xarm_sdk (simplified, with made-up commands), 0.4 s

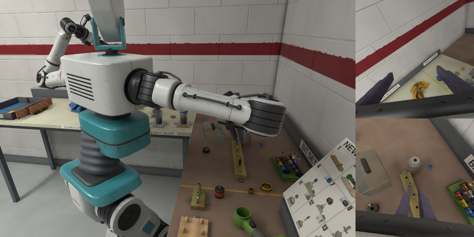R 471 -324 92, 55 4 -83, 7 -100 0, 21. L 359 482 467, 88 15 -45, 4 -97 -24, 128. Base. Camera -379 -713 564, 69 62 -38, 66 -75 -2
right.set_servo_cartesian([470.8, -323.7, 92.4, 180.0, -33.4, 3.8])
right.set_gripper_position(137)
left.set_servo_cartesian([358.7, 481.5, 467.2, -151.5, -59.2, -22.8])
left.set_gripper_position(850)
base.move(0.0, 0.0, 0.0)

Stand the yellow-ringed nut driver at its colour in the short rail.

right.set_servo_cartesian([472.1, -324.1, 76.5, 180.2, -33.4, 3.8])
left.set_servo_cartesian([358.5, 481.6, 467.2, -151.5, -59.2, -22.8])
base.move(-0.1, 0.0, 0.0)
